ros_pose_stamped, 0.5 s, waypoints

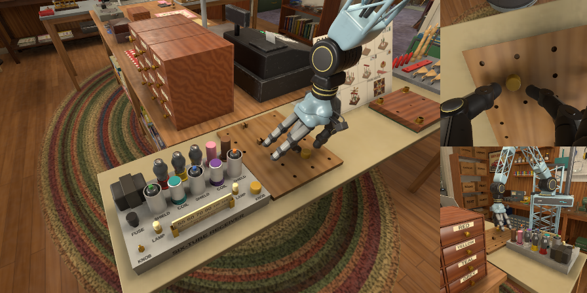R 501 -345 62, 0 -1 -100, 64 76 0, 41, tips 0 -33 175, 30 125 157, 0 31 178, -30 124 157. Camera 398 239 560, 44 -59 -68, -82 -58 -3
pose: {position: {x: 0.5010, y: -0.3451, z: 0.0623}, orientation: {x: 0.343, y: 0.939, z: -0.003, w: 0.002}}
gripper: {position: 0.0406}
thumb: {thumb_x: 0.0000, thumb_y: -0.0328, thumb_z: 0.1754}
index: {index_x: 0.0303, index_y: 0.1247, index_z: 0.1568}
middle: {middle_x: 0.0000, middle_y: 0.0311, middle_z: 0.1778}
ring: {ring_x: -0.0303, ring_y: 0.1244, ring_z: 0.1572}

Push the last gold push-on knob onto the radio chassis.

pose: {position: {x: 0.5000, y: -0.3445, z: 0.0460}, orientation: {x: 0.343, y: 0.939, z: -0.003, w: 0.003}}
gripper: {position: 0.0412}
thumb: {thumb_x: 0.0000, thumb_y: -0.0327, thumb_z: 0.1751}
index: {index_x: 0.0303, index_y: 0.1249, index_z: 0.1565}
middle: {middle_x: 0.0000, middle_y: 0.0312, middle_z: 0.1778}
ring: {ring_x: -0.0303, ring_y: 0.1239, ring_z: 0.1573}
